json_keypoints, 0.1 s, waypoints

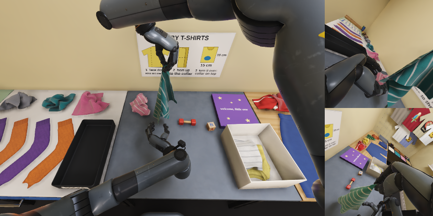R 587 -13 456, 0 0 -100, -18 -98 0, 0, tips 17 43 123, 24 53 126, 6 49 125, -13 48 121. L 511 18 170, 98 -8 -18, -8 -100 1, 41, tips 17 -18 123, 26 -76 124, 6 -76 124, -15 -76 121. Base. Head 0 49. Camera 128 0 737, 66 0 -75, 0 -100 0
{"right": {"points": [586.3, -12.8, 576.2, 588.3, -3.4, 456.2, 584.8, -23.1, 456.3], "thumb": [17.2, 43.2, 122.8], "index": [24.0, 52.9, 125.7], "middle": [5.6, 49.3, 125.1], "ring": [-12.6, 47.7, 121.2]}, "left": {"points": [393.4, 27.4, 191.8, 508.9, -12.3, 170.6, 513.5, 48.9, 170.1], "thumb": [17.0, -18.1, 123.1], "index": [26.2, -76.0, 124.3], "middle": [5.6, -76.0, 124.4], "ring": [-15.2, -76.0, 121.0]}, "base": [0.0, 0.0, 0.000], "head": [0.002, 0.850]}

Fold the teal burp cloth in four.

{"right": {"points": [585.7, -13.2, 576.3, 588.2, -3.6, 456.3, 584.5, -24.0, 456.4], "thumb": [21.5, 73.6, 106.9], "index": [21.8, 28.1, 114.1], "middle": [5.6, 38.2, 119.1], "ring": [-13.1, 47.6, 121.3]}, "left": {"points": [403.5, 27.5, 191.9, 519.0, -10.1, 170.6, 523.3, 46.8, 170.1], "thumb": [17.0, -22.1, 123.1], "index": [26.3, -75.8, 124.3], "middle": [5.6, -75.2, 124.4], "ring": [-15.2, -73.0, 121.0]}, "base": [-0.1, 0.0, 0.000], "head": [-0.012, 0.854]}
